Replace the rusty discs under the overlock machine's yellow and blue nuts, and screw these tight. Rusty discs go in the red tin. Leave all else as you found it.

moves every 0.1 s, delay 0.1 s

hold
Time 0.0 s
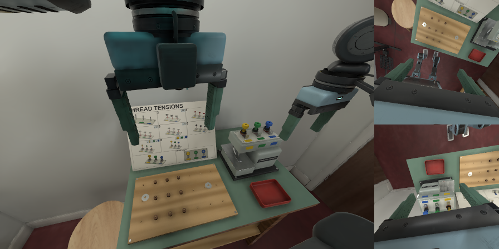C536 R581554318500600500405500470110e635509265 L497529289500600501596500530110e428493259 E483535

Le500503503
Le500508506
hold
hold
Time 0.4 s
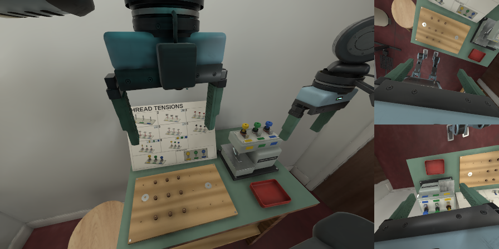C536 R581554318500600500405500470110e635508265 L497529289500600500596500529110e428494260 E483535

hold
hold
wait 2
B500499500
B501496499
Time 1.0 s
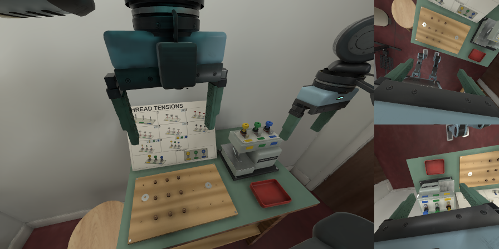C536 R581554318500600500405500470110e635509265 L497529289500600501596500529110e428495261 E483535

B501492499
B501489499
B502486498
B502483498
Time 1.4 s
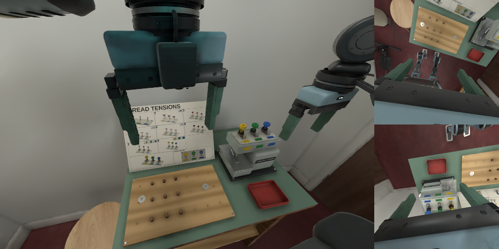C536 R581554318500600500405500470110e635509264 L497529289500600501596500529110e427495260 E483535

B502480498
B503477497
B503474496
B503472497
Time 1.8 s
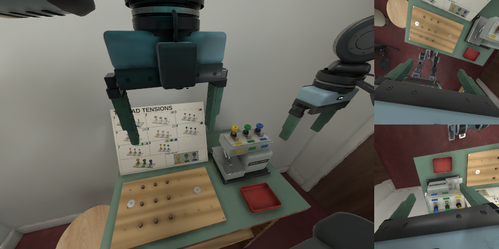C536 R581554318501600500405501470110e634509264 L497529289500600501596500529110e427495260 E483535

B503470497
B504468496
B504467495
B504465495
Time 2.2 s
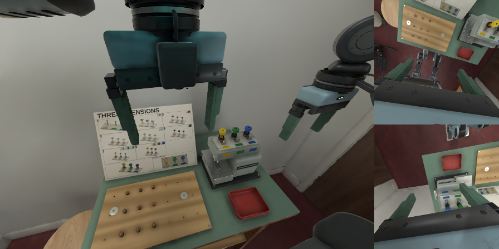C536 R581554318500600500405500470110e634509264 L497529289500600501596500529110e426495260 E483535

B504464496
B505463496
B505462495
B505461495
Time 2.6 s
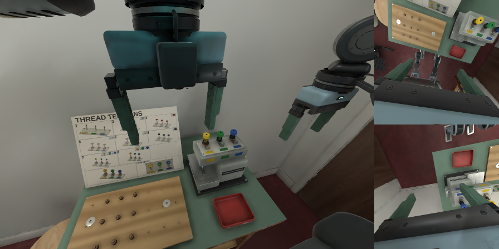C536 R581554318500600500405500470110e633509264 L497529289500600501596500529110e426495260 E483535

B504461495
B504461495
B504462495
B505463496
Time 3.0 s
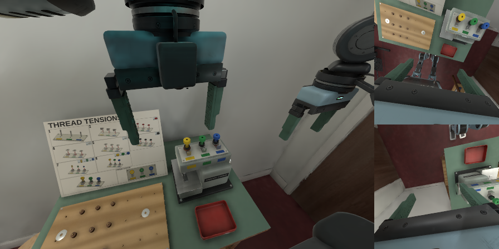C536 R581554318500600500405500470110e633509264 L497529289500600501596500529110e426495260 E483535

B505464496
B504465496
B504466496
B504468496
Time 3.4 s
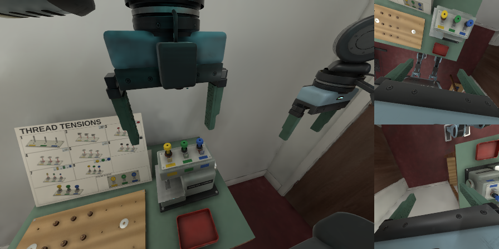C536 R581554318500600500405500470110e633509264 L497529289500600500596500529110e426495260 E483535

B503470496
B503473496
B503475497
B503477497
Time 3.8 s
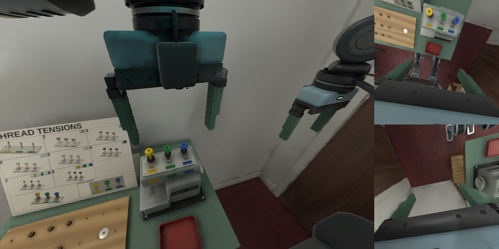C536 R581554318500600500405500470110e634509264 L497529289500600501596500530110e427495260 E483535

B502480497
B502483498
B502486499
B501489499
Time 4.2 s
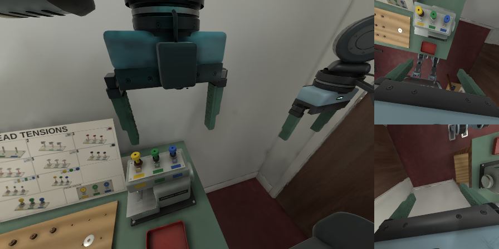C536 R581554318500600500405500469110e634509264 L497529289500600501596500530110e427495260 E483535

B501492499
B501495499
hold
hold
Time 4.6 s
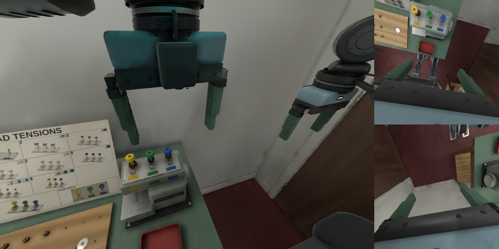C536 R581554318500600500405500470110e635509265 L497529289500600501596500530110e428495261 E483535

hold
hold
hold
hold
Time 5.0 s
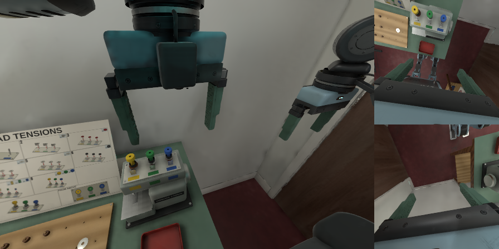C536 R581554318500600500405500470110e635509265 L497529289500600501596500529110e428495261 E483535

E512502
E538507
E570514
E593519
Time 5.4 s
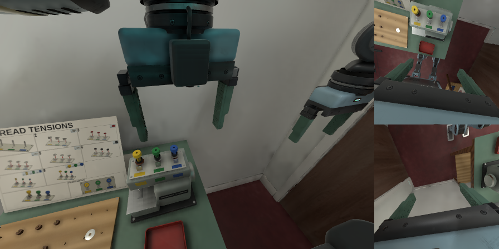C537 R588554311500600500402500478110e638508253 L502529289500600501598500521110e431494267 E488536

E598519
E582516
E551510
hold
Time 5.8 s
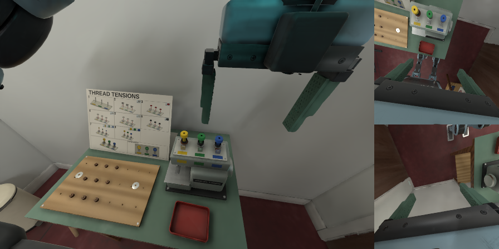C541 R613552273500600500401500517110e637507200 L526527285500600501598500482110e452493292 E510541

hold
hold
hold
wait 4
R501501499500501501500
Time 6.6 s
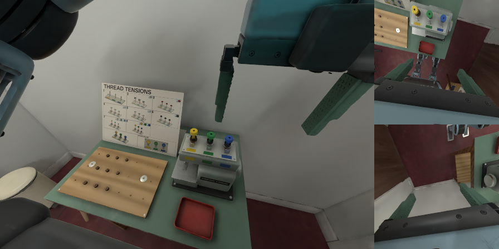C542 R615552267500600500402500522110e636506193 L529527284500600501597500477110e455492295 E513541

R502501498501503501500
R502502497501505502500
R502503496501506502500e502506494
R503504495501506503500e502507492
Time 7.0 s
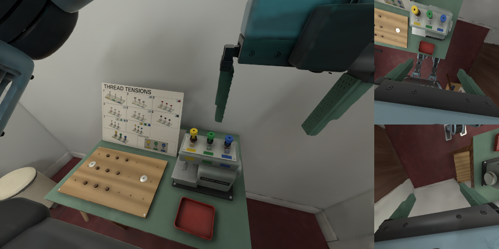C542 R616552266498600501404498527110e636509192 L529527284500600501597500477110e455492295 E513541

R503504495501507504500
R503505495501509504500
R502507495501509505500e504516492
R500508496501509506500e504517492
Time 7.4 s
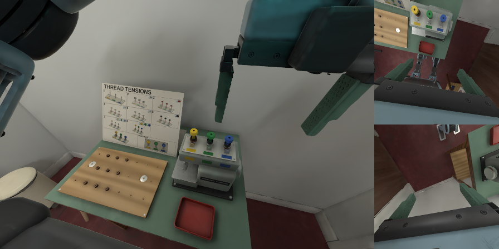C542 R617555264493600503408492539110e638514189 L529527284500600500597500477110e455492295 E513541

R499509497501510506500e505520494
R497510498501510507500e505522496
R495510499501510508500e505524498
R492510501500509508500e506527501
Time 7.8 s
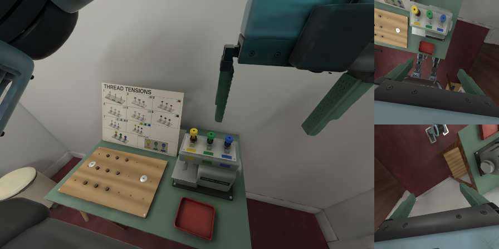C542 R617559263483598507416482552110e640522186 L529527284500600500597500477110e455492295 E513541

R490511503499509508500e505525506
R487511505499508508500e505526506
R484509507499507508500e504526511
R482508509498506507500e504525514
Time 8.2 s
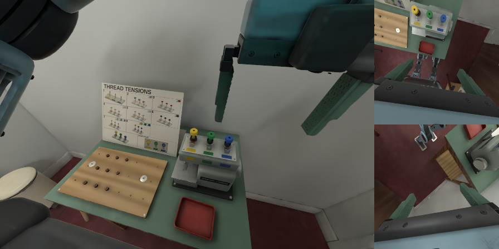C542 R611563264472595509427472562110e642534187 L529527284500600501597500477110e455492295 E513541

R480508510498505507500e504524519
R477505512498504506500e503520522
R474504512497503505500e502517525
R473501512497502504500e500513529
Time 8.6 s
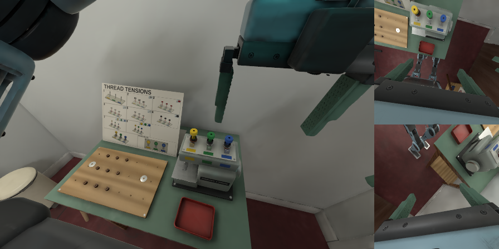C542 R602566269463593508435468569110e644544195 L529527284500600500597500477110e455492295 E513541

R472500512497501502500e499511532
R471498512497501501500e498504532
R471497511496501500500e498501531
R472496510497500498500e496497533
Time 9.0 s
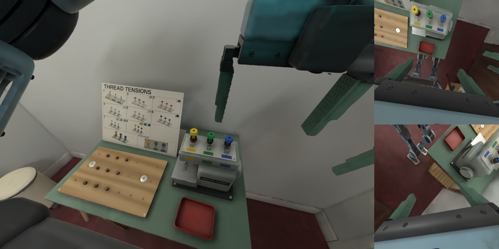C542 R589566274461592504437470572110e643549209 L529527284500600501597500477110e455493295 E513541

R473496508497500497500e495496532
R474494507497500495500e495491530
R476494505498500494500e493486529
R477494504498501493500e492485528
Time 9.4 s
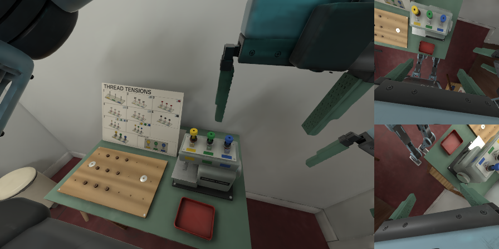C542 R577564277467594499435478573110e641546224 L529527284500600501597500477110e455492295 E513541

R480495503498501493500e490484527
R482495503499501493500e490480523
R485496502500502492500e490480520
R487495501500502492500e490480518
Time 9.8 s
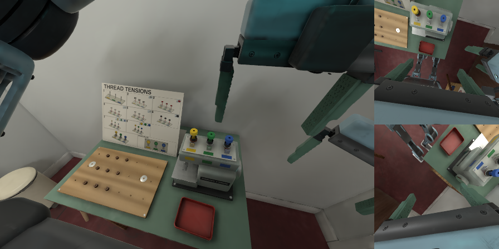C542 R569562279478598498435487575110e637539235 L529527284500600500597500477110e455492295 E513541

R489496500500501492500e491480515
R491496500500502492500e490482513
R493497500501502493500e491484511
R494498500501502494500e493486508
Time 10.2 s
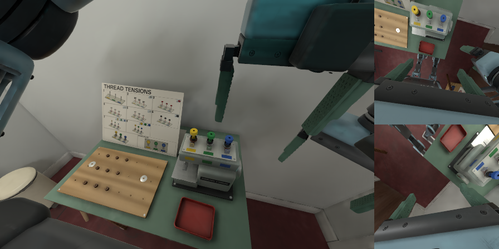C542 R564560279490600498436495577110e633530242 L529527284500600500597500477110e455492295 E513541

R495498500501502495500e493485506
R497498500501501495500
R498498500500501496500
R499499500500501498500
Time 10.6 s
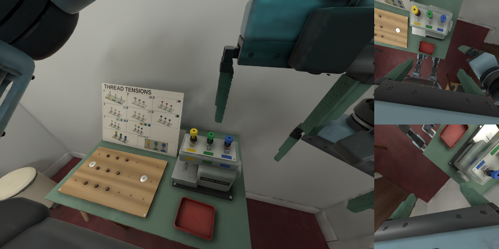C542 R563559279499600500437499578110e630525245 L529527284500600500597500477110e455492295 E513541

R499499500
hold
hold
R500500500500500499460 L498501501500500500460
R500500500500500499460 L491504504500500500460
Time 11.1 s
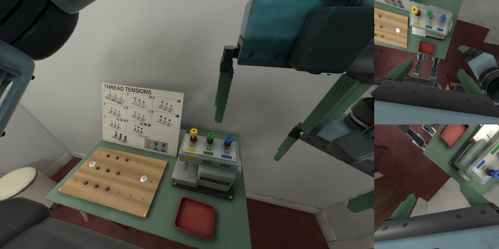C542 R562559279500600500438500578110e629524246 L529527284500600501597500477110e455492295 E513541

R500500500500500500460 L482509509500500500460
R500500500500500500460 L471514515500500500460
R498500501500500500460 L462518519500500500460
R492499506500500500472 L457520521499500500465
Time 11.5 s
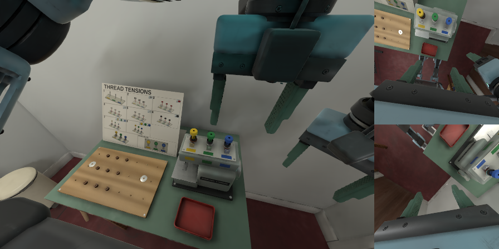C542 R562559279500600500438500578066e629524246 L521531288500600501597500477066e447495299 E513541

R486498511 L456521522e455517509
R477497519e481491522 L456522522e455517505
R469496524 L456521522e455519503
R464496528 L456521522e456521501
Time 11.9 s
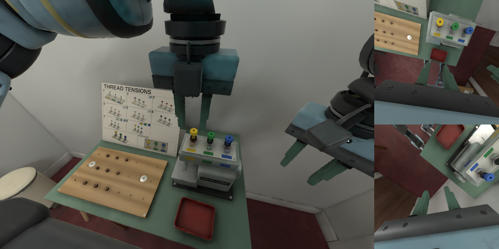C542 R556558284500600500438500578038e624521253 L502540298501600500597499477031e426503303 E513541

R463496530 L456521522e456522498
R463498530 L456522522e457521494
R462500529 L456521522
R462503529 L456521522
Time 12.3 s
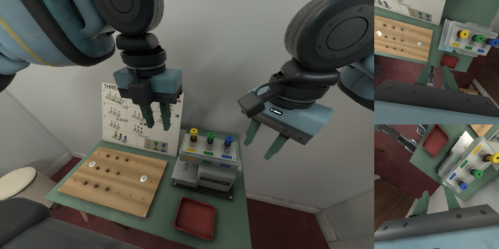C542 R540556296501600500438501578038e609518266 L482549307501600500597499477031e407512302 E513541

R462505529 L456521522500499501500
R463508529 L458521521
R464509529 L461519520
R466509528 L469515515500500500500
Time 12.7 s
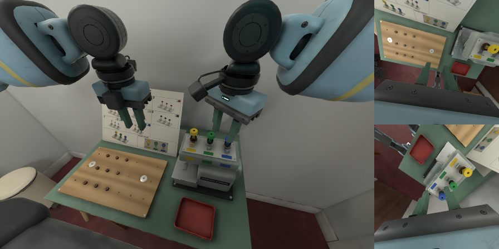C542 R523558309501600500438501578038e591518276 L463559317500600500598500478031e391522296 E513541

R469509525 L479510510e485507490
R476508519 L490505506e493499494
R484505513 L497501502e498499498
R493502507
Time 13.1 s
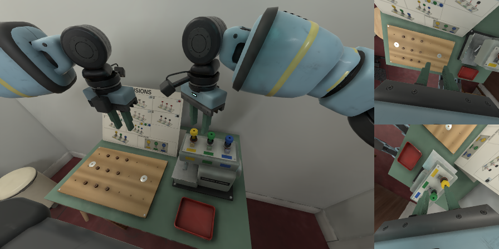C542 R510562320501600500438501578038e575520281 L453564322500600500598500478031e384526292 E513541

hold
R500500500
hold
hold
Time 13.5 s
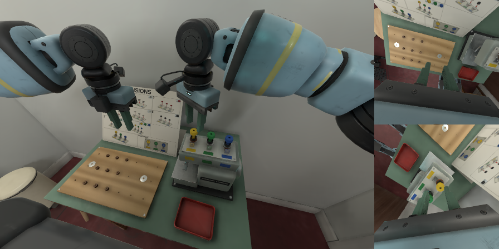C542 R508562322501600501438500578038e572520282 L453563322500600500598500478031e384526292 E513541

hold
R500507504
R500514507
R499517507e497505502
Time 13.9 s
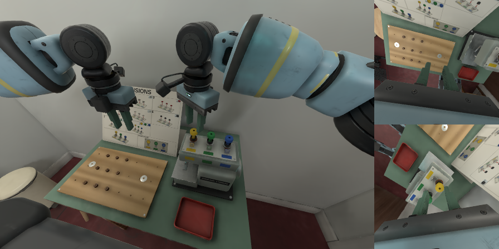C542 R508565323501600500438500578038e572521282 L453563322500600500598500478031e384526292 E513541

R499517506
R500516503
R500514501
R500507500
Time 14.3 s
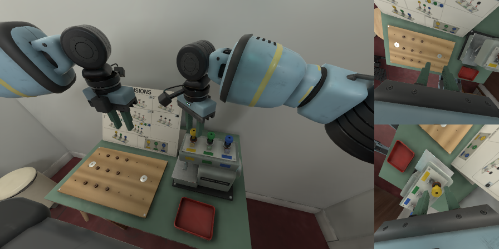C542 R508572325501600500438500578038e571524283 L453564322500600500598500478031e384526292 E513541

hold
hold
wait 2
R500500500499500500481
hold
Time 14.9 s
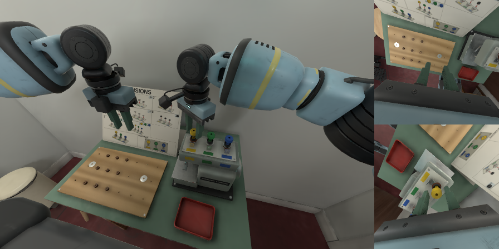C542 R508573325501600500438500578038e572525283 L453564322500600500598500478031e384526292 E513541

R500500500500500500500
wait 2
R500500500500500500494
R500500500500488500500
R500500500500468500500
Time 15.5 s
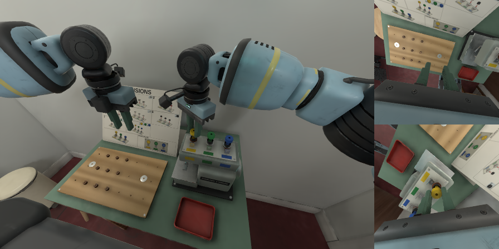C542 R508573325501600500438500578025e572526283 L453564322500600500598500478031e384526292 E513541

R500500500500454500500
R500500500500449500500e501502500
R500500500500449500500
R500500500500449500500
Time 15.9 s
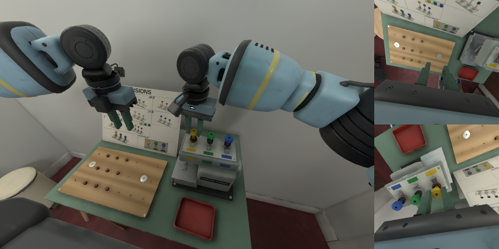C542 R508573325501600500404501528025e571527283 L453563322500600500598500478031e384526292 E513541

R500500500500448501500e500502501
R500500500500448501500
R500500500500449500500
R500500500500449500500
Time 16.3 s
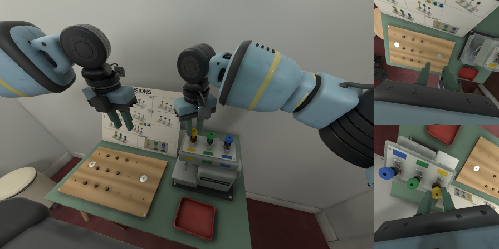C542 R508573325500600500412500452025e572528284 L453563322500600500598500478031e384526292 E513541

R500500500500449500500e500500500
R500500500500449500500
R500500500500448500500
R500500500500448500500
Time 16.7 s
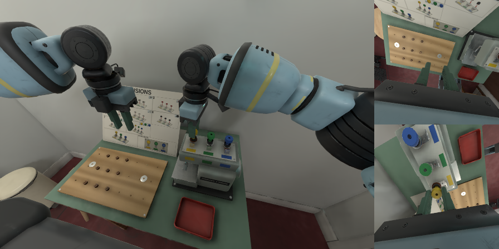C542 R508574325500600500471500404025e572530284 L453564322500600500598500478031e384526292 E513541

R500500500500449501500e501500500
R500500500500449501500
R500500500500448500500
R500500500500449500500
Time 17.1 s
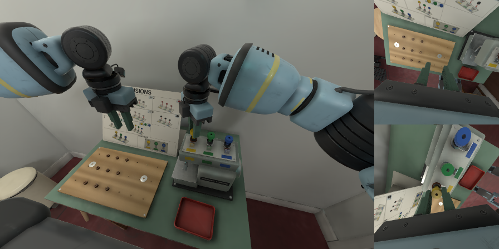C542 R508573325500600500548500412025e572531284 L453564322500600500598500478031e384526292 E513541

R500499500500449500500
R500499500500449500500e499500500
R500499500500449501500
R500499500500448501500
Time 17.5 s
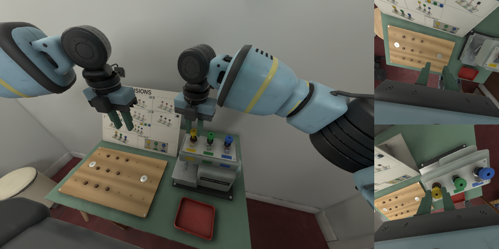C542 R508574325500600499596500471025e571532284 L453564322500600500598500478031e384526292 E513541

R500499500500448500500e500501500
R500499500500449501500
R500499500500461501500
R500499500500481500500
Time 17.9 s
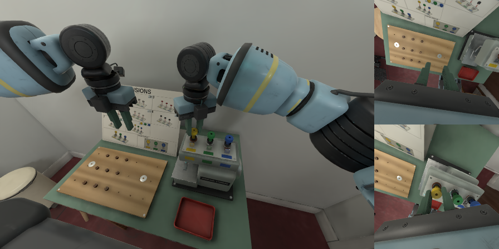C542 R508572325501600499588500548025e571532284 L453563322500600500598500478031e384526292 E513541

Re500495499
hold
hold
hold
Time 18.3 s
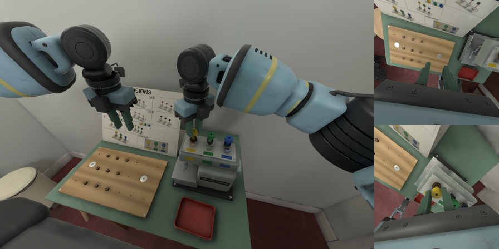C542 R508574325501600499579500562025e571532284 L453564322500600500598500478031e384526292 E513541

hold
R500500500500507500510
R500500500500516500508
R500500500500531500500
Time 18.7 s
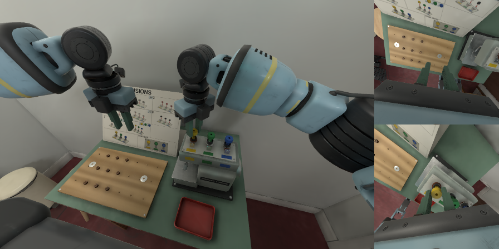C542 R508573325501600499581500558029e571532284 L453564322500600500598500478031e384526292 E513541

R500500500500545500500
R500500500500551500500e501499500
R500500500500552500500
R500500500500552500500e502495499
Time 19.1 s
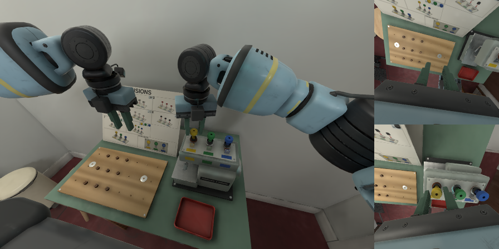C542 R508573325500600499600500501033e571532284 L453564322500600500598500478031e384526292 E513541

R500499500500553500500
R500500500500553499500
R500501500500552500500
R500500500500552500500
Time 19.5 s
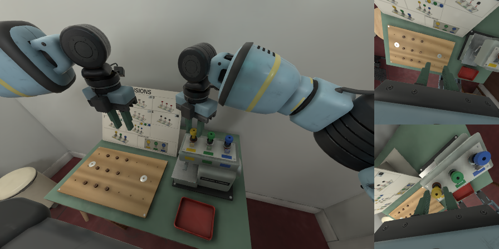C542 R508573325500600500570500429033e572531284 L453563322500600500598500478031e384526292 E513541

R500500500500552500500e501495499
R500500500500552500500
R500499500499553500500
R500500500499553500500
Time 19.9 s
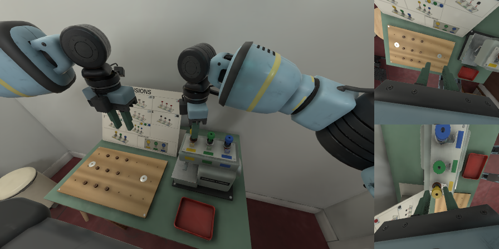C542 R508573325500600501499501400033e572530284 L453563322500600500598500478031e384526292 E513541

R500501500500552500500e501495499
R500500500500552500500
R500499500500553500500
R500500500500553500500
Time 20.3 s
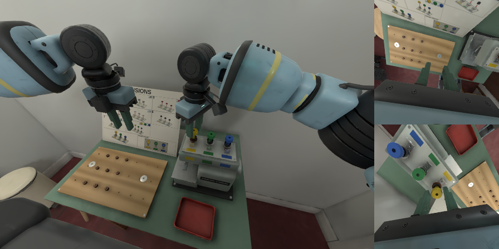C542 R508573325500600501427501432033e572528284 L453563322500600500598500478031e384526292 E513541

R500500500500552500500e501497499
R500500500500552500500
R500500500500552500500e500494499
R500501500500552500500
